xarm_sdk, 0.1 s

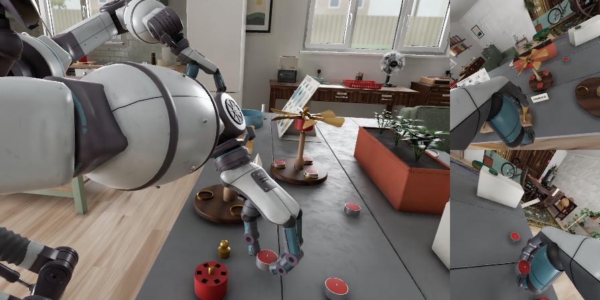R 725 -339 58, 0 0 -100, 66 -75 0, 30, tips 21 32 153, 34 82 155, 9 82 155. L 640 197 235, 0 0 -100, -100 -8 0, 52, tips 21 -21 153, 34 -94 155, 9 -94 155. Base. Camera 587 -752 406, 13 93 -34, 99 -12 3
right.set_servo_cartesian([725.2, -339.3, 58.4, 180.0, 0.0, 41.1])
right.set_gripper_position(216)
right.move_thumb(21.1, 31.5, 153.1)
right.move_index(34.0, 81.9, 155.2)
right.move_middle(8.8, 82.3, 154.5)
left.set_servo_cartesian([639.5, 197.3, 234.9, 180.0, 0.0, -85.3])
left.set_gripper_position(373)
left.move_thumb(21.2, -21.3, 153.3)
left.move_index(33.6, -94.0, 154.6)
left.move_middle(9.0, -93.8, 154.7)
base.move(0.0, 0.0, 0.0)

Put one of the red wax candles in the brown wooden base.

right.set_servo_cartesian([720.5, -277.3, 71.1, 179.9, 0.0, 52.6])
right.set_gripper_position(110)
right.move_thumb(22.1, 41.0, 151.0)
right.move_index(33.1, 75.7, 153.7)
right.move_middle(8.8, 78.6, 153.5)
left.set_servo_cartesian([639.9, 197.8, 234.2, 179.9, -0.1, -85.3])
left.move_thumb(21.4, -21.5, 153.2)
left.move_middle(9.0, -94.2, 154.7)
base.move(0.0, 0.1, 0.0)
